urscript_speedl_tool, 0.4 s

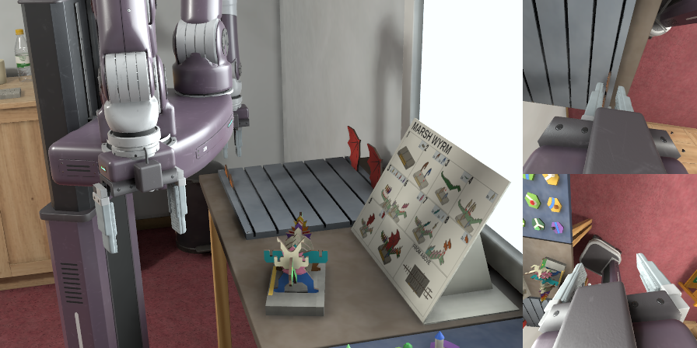R -182 431 932, 0 100 0, -85 0 -53, 94. L -103 616 1822, 0 100 0, -98 0 -21, 26. Base. Camera 719, -1 35 94, 100 4 0

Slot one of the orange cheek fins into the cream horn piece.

speedl(in_tool([-0.001, -0.001, 0.000, 0.00, 0.00, 0.00]), a=5) # right
rq_move(0) # right
speedl(in_tool([-0.007, 0.004, 0.114, -0.01, -0.01, 0.01]), a=5) # left
rq_move(185) # left
set_base([0.000, 0.000, 0.000])
